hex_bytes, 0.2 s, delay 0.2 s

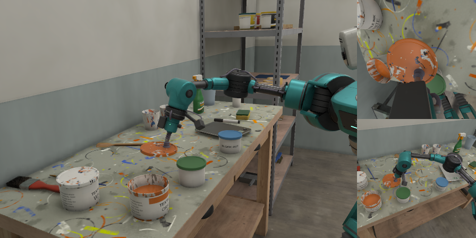R -55 350 906, -33 93 -14, 28 24 93, 0. Camera 468, -1 28 96, 100 3 0

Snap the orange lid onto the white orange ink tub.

7685D584C8278067F0FFF
